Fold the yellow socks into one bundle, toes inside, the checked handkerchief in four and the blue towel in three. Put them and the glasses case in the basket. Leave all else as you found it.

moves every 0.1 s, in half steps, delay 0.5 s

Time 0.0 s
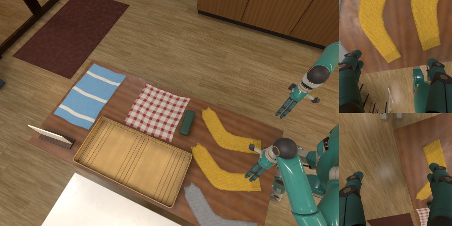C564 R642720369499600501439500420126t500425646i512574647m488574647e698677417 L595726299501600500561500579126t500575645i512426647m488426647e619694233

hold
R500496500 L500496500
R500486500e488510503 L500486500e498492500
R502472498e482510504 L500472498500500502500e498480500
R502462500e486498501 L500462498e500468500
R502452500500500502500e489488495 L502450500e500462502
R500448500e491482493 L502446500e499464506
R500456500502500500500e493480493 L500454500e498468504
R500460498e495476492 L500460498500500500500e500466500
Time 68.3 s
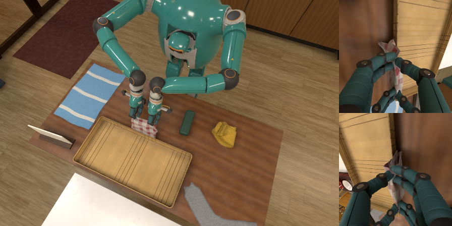C564 R456738363483593466541537583000t500488644i512500644m488500645e423669441 L478740355484593467459463417000t500507644i512493646m488491646e561681378

R525558550487500506500 L525558550487500506500
R525556550488502508500 L523556551489500505500
R523546551492502506500 L524548548491500504500
R522534549 L523536546495500502500e503528507
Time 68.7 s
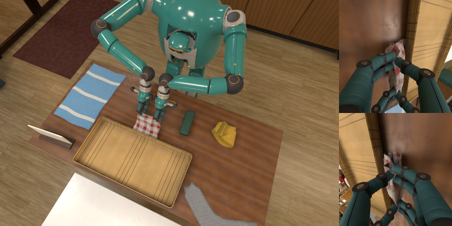C564 R461750375479587456539548579000t500488644i512500644m488500645e419673444 L483753366479587456461451422000t500507644i512493646m488491646e568689377

R518520540498500501500 L518520540
R512512527 L513512529500500500500
R507506515 L507506515
hold
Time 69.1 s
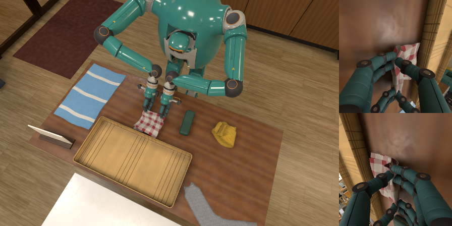C564 R467762385474582449536557573000t500488644i512500644m488500645e420682444 L488764377475582449464443426000t500507644i512493646m488491646e571698379

hold
hold
hold
hold
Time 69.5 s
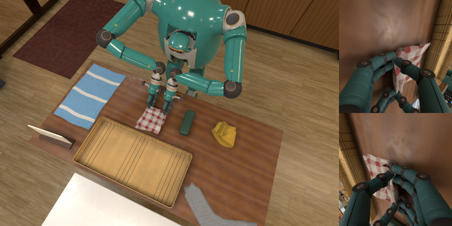C564 R470766393474581447536559572000t500488644i512500644m488500645e421687443 L492768384474581447464441427000t500507644i512493646m488491646e572703380

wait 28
R502498504t500524487i500484491m500481489 L502500504i500520490m500520490
R502498505t500518492i500491495m500489494 L502498505t500484491i500513494m500514494
R503496507t500502498i500507500m500507499 L504496509t500501499i500498499m500500499
R505492511502500499500t500493501i500517502m500517501 L507492510502500499500t500512502i500490501m500492501
R507482516513500494500t500492502i500518502m500518501 L509484516511500495500t500513502i500488501m500491501
R509472520524500489500t500493503i500513502m500513502 L509474520524500489500t500510502i500492502m500495501
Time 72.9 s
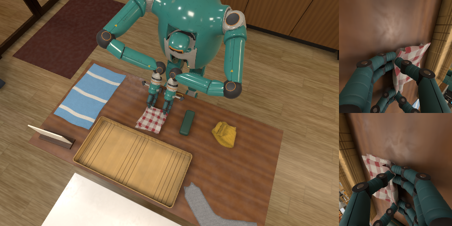C564 R470766393474581447536559573000t500488644i512500644m488500645e421688443 L492769384474581447464441427000t500507644i512493646m488491646e572703380

R505458511533500485500t500494501i500509501m500509501 L505460511534500482500t500507500i500493500m500494500
R498450496540500482500t500496500i500504500 L500450496539500480500m500497500
R483446473541500479500t500494500i500505500m500505500 L491446471541498479500t500506500i500494500m500494500
R470452454539500480500t500497500i500502500m500503500 L487452449540498482500t500503500i500496500m500496500
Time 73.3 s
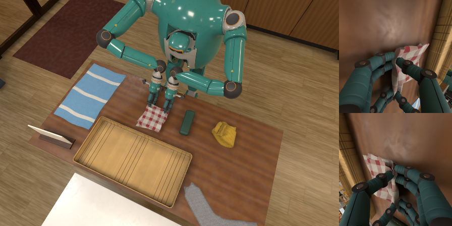C564 R471765395475582449536557574005t500487644i512510645m488509645e421687443 L494767386475582449464443426006t500512645i512489646m488487646e572703380

R454470442526500486500t500497500i500503500m500503500 L488468426530500489500t500504500i500496500m500496500
R444490435514500492500t500497500i500503500m500503500 L492488409516500493500t500503500i500497500m500497500
R436502432509500496500 L494500400507500497500
R435504431505498498500m500502500e513508490 L492502400505500498500t500502500i500498500m500498500
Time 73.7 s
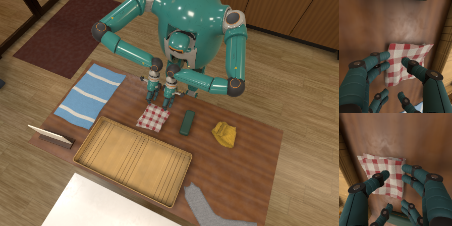C564 R472756397485595471542532585024t500479646i512521647m488520647e418678445 L495758388486595470458467415023t500521645i512481646m488481647e573696378

R435506431505498498500t500499500e519510485 L494504400505498498500
R437506434505498498500t500499500i500501500m500501500e526516479 L494504404505498498500t500501500i500498500m500498500
R447506447504500498500m500501500e526516479 L495504421505500498500
R462502460502500499500 L496500443
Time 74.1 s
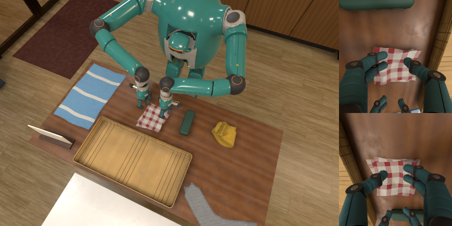C564 R462751385494599488544513589032t500475646i512524647m488524647e417675446 L492753371495599488457487411032t500525645i512476646m488476647e571689377

R479500479 L499502470
hold
R500500500
hold
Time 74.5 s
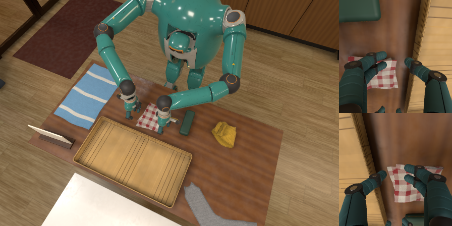C564 R448752371497600493543507590035t500473646i512525647m488525647e421678442 L490754350497600493457493410035t500527646i512475646m488475647e565689378

hold
B500498500
B500496500
B500493500
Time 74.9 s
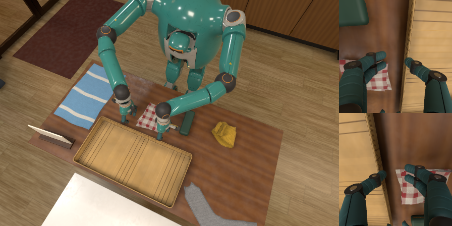C564 R444752367497600494543506590035t500473646i512526647m488526647e424679440 L490755345497600494457493410036t500527646i512474647m488474647e560688378

B500490500
B500486500
B499483500
B499481500
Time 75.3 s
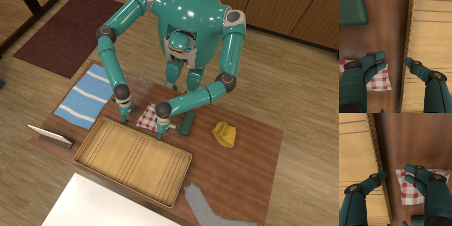C564 R444752367497600494543507590035t500473646i512526647m488526647e424679440 L490755345497600494457493410036t500527646i512474647m488474647e560688379

B499479500
B500476500
B500473500
B499471500
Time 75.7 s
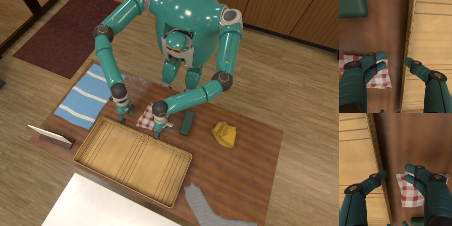C564 R440752369497600494543507590035t500473646i512526647m488526647e420679442 L485755347497600494457493410036t500527646i512474647m488474647e557688380

B499469500
B499467499
B499466499
B499465500
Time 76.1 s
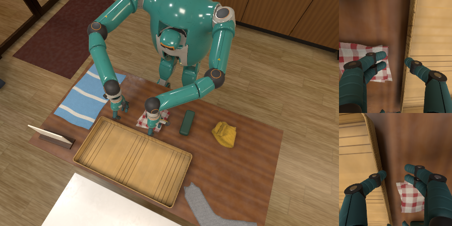C564 R431752373497600494543507590035t500473646i512526647m488526647e412679446 L477755351497600494457493410036t500527646i512474647m488474647e549688384

B499463500
B499461500
B499461500
B499461500
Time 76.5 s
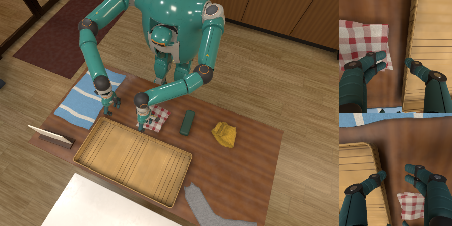C564 R419752380497600494543507590035t500473646i512526647m488526647e400679452 L464755358497600493457493410036t500527646i512474647m488474647e537688390

B499460500
B499460500
B499460500
B499460500
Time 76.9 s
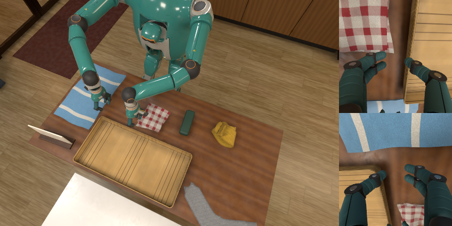C564 R404752387497600494543507590035t500473646i512526647m488526647e386679459 L450755365497600493457493410036t500527646i512474647m488474647e522688397

B499461500
B499462499
B499463499
B500464500
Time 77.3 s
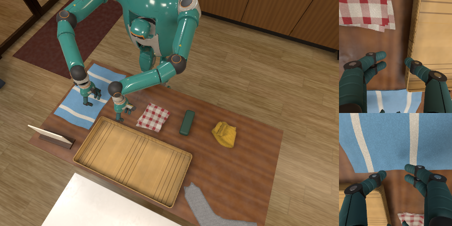C564 R389752394497600494543507590035t500473646i512526647m488526647e371679467 L434755372497600493457493410036t500527646i512474647m488474647e507688405

B500465500
B499467500
B499469500
B499471500
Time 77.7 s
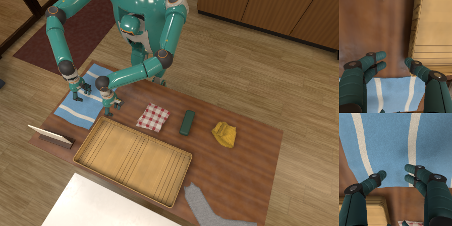C564 R374752402497600494544507590035t500473646i512526647m488526647e355679474 L419755380497600493457493410036t500527646i512474647m488474647e492688412

B499474500
B499476500
B500478500
B500481500
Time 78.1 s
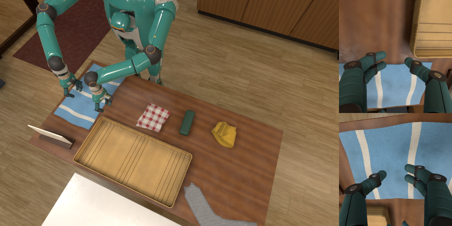C564 R360752408497600494544507590035t500473646i512526647m488526647e342679481 L406755386497600494457493410036t500527646i512474647m488474647e478688419

B500484500
B500487500
B500490500
B499492500
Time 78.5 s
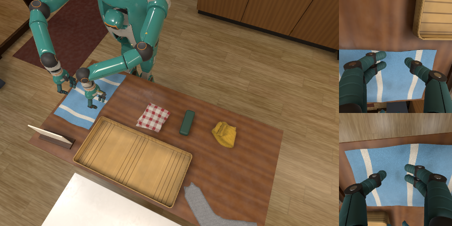C564 R350752413497600494544507590035t500473646i512526647m488526647e332679486 L396755391497600493457493410036t500527646i512474647m488474647e468688424

hold
hold
hold
hold
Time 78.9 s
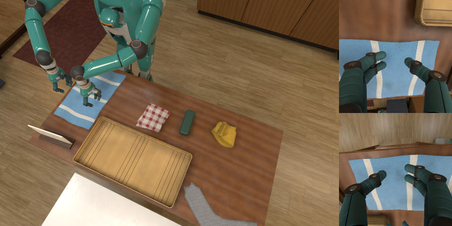C564 R344752416497600494544507590035t500473646i512526647m488526647e325679489 L390755394497600493457493410036t500527646i512474647m488474647e461688427

hold
hold
R501508497 L499508498
R506532484502500499500 L499532494504500498500
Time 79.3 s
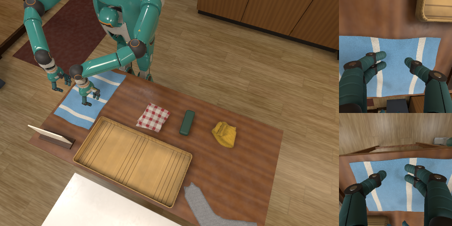C564 R343752417497600494544507590035t500473646i512526647m488526647e323679490 L389755395497600493457493410036t500527646i512474647m488474647e460688428

R509556472505498497500 L499556489505498497500
R509560467505498497500 L499560489505498497500
R506548471505498497500 L499548489505500497500
R504534485504498498500 L499534494505500497500
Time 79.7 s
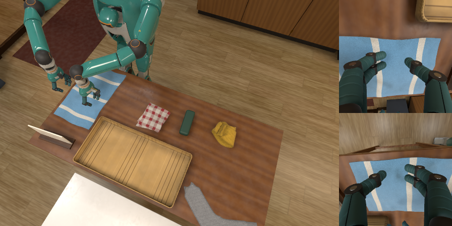C564 R343752417497600494544507590035t500473646i512526647m488526647e323679490 L389755395497600493457493410036t500527646i512474647m488474647e460688428

R503526497504500498500 L499526498505500497500
R499516498 L500516500
R499510498 L500510500
R500508500 L500508500
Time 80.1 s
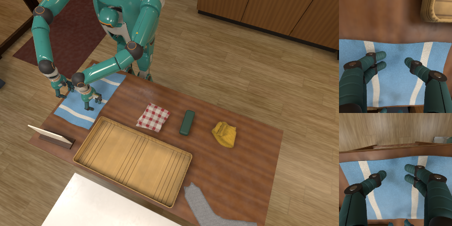C564 R345763411499600498543503590035t500473646i512526647m488526647e332687485 L389765393499600497457497410036t500527646i512474647m488474647e455693430

R500508500 L500508500
R500508500 L500510500
R500508500
R500508500
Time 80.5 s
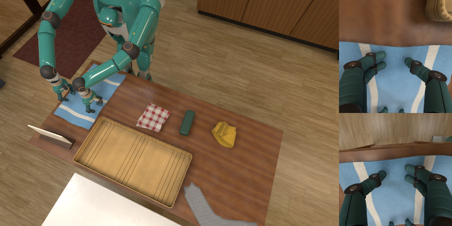C564 R345768410500600500543500590035t500473646i512526647m488526647e340692483 L389770393500600500457500410036t500527646i512474647m488474647e450696432

Rt500505500i500495500m500495500 L499508498t500495500i500504500m500505500
R498508501 L497508499
R496508502t500506500 L496508500t500495500
Rt500506500i500495500m500495500 L497506499t500495500i500504500m500505500
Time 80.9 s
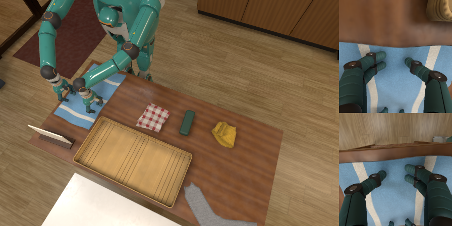C564 R345768410500600500543500591035t500473646i512526647m488526647e341692483 L389771393500600500457500410036t500527646i512474646m488474647e450696433

R496506500t500506500i500495500m500495500 Lt500495500i500504501
Rt500506500m500495500 Lt500495500m500504501
Rt500506500i500496500m500495500 Lt500495500i500504501m500504501
Rt500505500i500496500m500495500 Lt500495500i500505500m500504500
Rt500505500i500496500m500495500 L501506497t500495500i500505500m500505500
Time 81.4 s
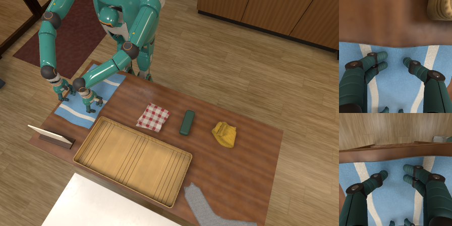C564 R345768410500600500542500591028t500477646i512522646m488522646e341692483 L388771393500600500457500410029t500523646i512477646m488477646e449697433

Rt500505500i500496500m500495500 Lt500495500i500505500m500506500
Rt500505500i500496501m500495500 Lt500495500i500505500
Rt500505500i500496501m500495500 Lt500495500i500505500m500505500
Rt500505500i500496500m500495500 Lt500495500i500505500m500505500
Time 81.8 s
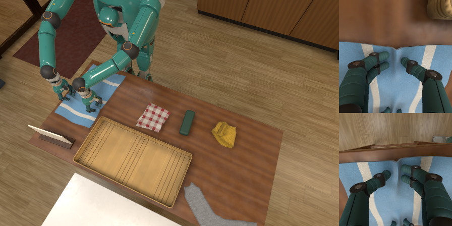C564 R345768410500600500543500591018t500483646i512518646m488518647e340692483 L388771393500600500457500410021t500518646i512480647m488481647e449696433

Rt500506500i500495500m500495500 Lt500495500i500505500m500505500
Rt500506500i500494500m500494500 Lt500494500i500505500m500505500
Rt500501499m500493499 Lt500498500i500505500m500506500
Ri500493500m500492499 Lt500499499i500506499m500507499
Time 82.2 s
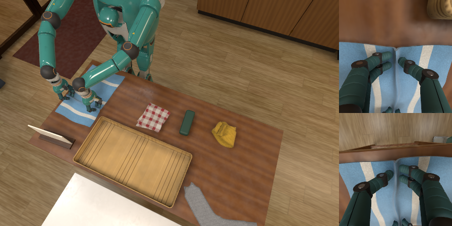C564 R345768410500600500543500591008t500488646i512514646m488513647e340692483 L388771393500600500457500410010t500513646i512486646m488486647e449696433

Ri500492499m500497499 L502510499i500507499m500507499
Rt500506498i500496498m500496498 L501510497i500507499m500502499
Rt500518492i500489494m500488494 Lt500495498i500503498m500504498
Rt500527486i500482490m500480490 Lt500484493i500511495m500512495
